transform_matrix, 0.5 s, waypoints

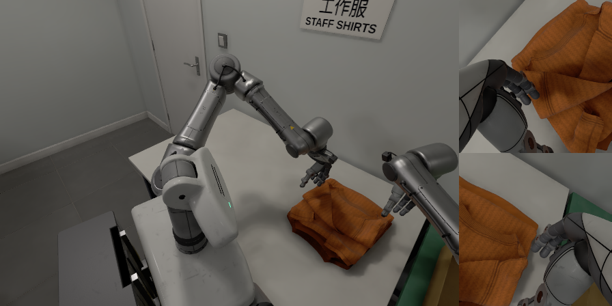R 656 -144 193, -38 0 -93, 93 0 -38, 71, tips 12 7 133, 25 95 135, 7 95 135, -12 95 132. L 549 77 178, -35 0 -94, -94 1 35, 72, tips 12 -7 134, 25 -95 135, 6 -95 135, -11 -95 131. Base. Camera -4 -257 792, 40 67 -63, 85 -53 -2
right matrix: 0.006 0.927 -0.376 0.656 1.000 -0.004 0.004 -0.144 0.002 -0.376 -0.927 0.193; gripper: 0.071; thumb: 0.012 0.007 0.133; index: 0.025 0.095 0.135; middle: 0.007 0.095 0.135; ring: -0.012 0.095 0.132
left matrix: -0.007 -0.938 -0.346 0.549 -1.000 0.007 0.002 0.077 0.001 0.346 -0.938 0.178; gripper: 0.072; thumb: 0.012 -0.007 0.134; index: 0.025 -0.095 0.135; middle: 0.006 -0.095 0.135; ring: -0.011 -0.095 0.131
base: 0.000 0.000 0.000

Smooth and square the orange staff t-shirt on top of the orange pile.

right matrix: -0.003 0.920 -0.391 0.681 1.000 0.004 0.002 -0.141 0.004 -0.391 -0.920 0.190; gripper: 0.051; thumb: 0.013 0.016 0.134; index: 0.025 0.084 0.135; middle: 0.007 0.085 0.135; ring: -0.012 0.085 0.132
left matrix: 0.008 -0.929 -0.370 0.598 -1.000 -0.007 -0.004 0.073 0.001 0.370 -0.929 0.177; gripper: 0.048; thumb: 0.013 -0.019 0.134; index: 0.025 -0.084 0.135; middle: 0.006 -0.085 0.135; ring: -0.011 -0.085 0.131
